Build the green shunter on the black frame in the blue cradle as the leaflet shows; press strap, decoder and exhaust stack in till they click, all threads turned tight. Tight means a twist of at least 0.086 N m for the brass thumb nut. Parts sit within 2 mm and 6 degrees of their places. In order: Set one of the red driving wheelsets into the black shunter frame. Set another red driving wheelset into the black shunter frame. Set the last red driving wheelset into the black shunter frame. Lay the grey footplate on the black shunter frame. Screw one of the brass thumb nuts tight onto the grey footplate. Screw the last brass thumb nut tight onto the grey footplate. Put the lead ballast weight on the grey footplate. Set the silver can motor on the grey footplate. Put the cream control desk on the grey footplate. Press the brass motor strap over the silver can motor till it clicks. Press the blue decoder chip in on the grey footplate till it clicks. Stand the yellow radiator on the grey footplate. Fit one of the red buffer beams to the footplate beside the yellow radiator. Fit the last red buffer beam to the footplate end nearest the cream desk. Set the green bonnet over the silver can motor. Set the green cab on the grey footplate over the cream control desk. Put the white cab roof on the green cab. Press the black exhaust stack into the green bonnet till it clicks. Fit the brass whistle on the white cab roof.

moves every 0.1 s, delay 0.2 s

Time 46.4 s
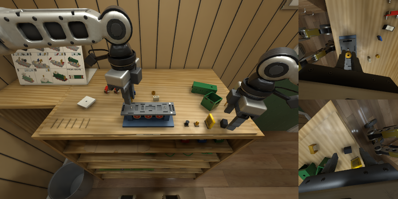C545 R574588309500600500467500406067e627530260 L485571316500600500530500595017e416516296 E500545

hold
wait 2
L500507499
L499514499
L499516500
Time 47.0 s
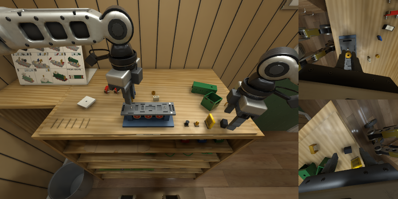C545 R574587309500600500467500406067e627530260 L485571316500600500530500595017e416517296 E500545

L499515500
L500512499
L500508500
hold
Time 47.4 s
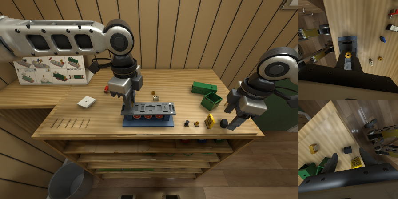C545 R574587309500600500467500406067e627529260 L485578315500600500530500595017e415520297 E500545

L500501500
hold
hold
hold
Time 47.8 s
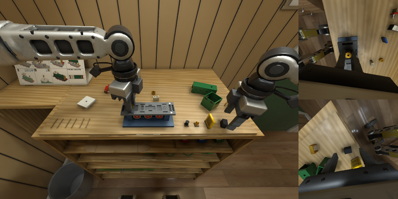C545 R574587309500600500467500406067e627530260 L485579315500600500530500595017e415520297 E500545

hold
hold
L500501500500515500506
L500501500500532500500
L500501500500544500500
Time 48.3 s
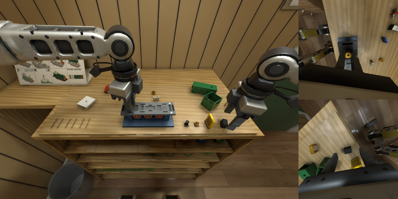C545 R574587309500600500467500406067e627530260 L485579315500600500533500594017e415521297 E500545

L500501500500552500500e499502500
L500501500500555500500
L500501500500556500500
L500501500500556500500
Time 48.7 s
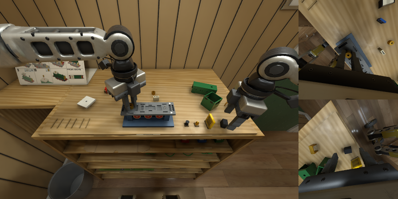C545 R574587309500600500467500406067e627530260 L485579315500600500585500552018e415522297 E500545

L500501500500556500500e499503500
L500501500500555500500
L500501500500555500500
L500501500500556500500
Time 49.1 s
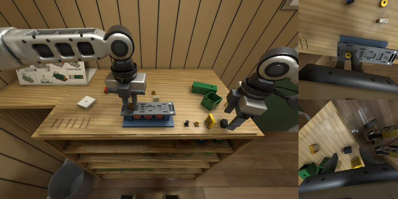C545 R574587309500600500467500406067e627530260 L485579316500600500596500472018e415524297 E500545

L500501500500556500500e499502500
L499501500500556500500
L499501500500556500500
L499501500500555500500
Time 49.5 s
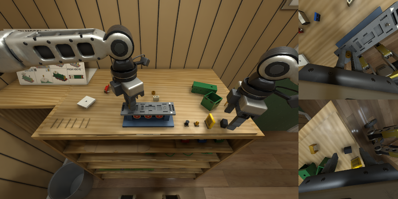C545 R574587309500600500467500406067e627529260 L485579315500600500544500410018e415526297 E500545

L499501500500555500500e500501500
L499501500500555500500
L499501500500555500500
L499501500500555500500
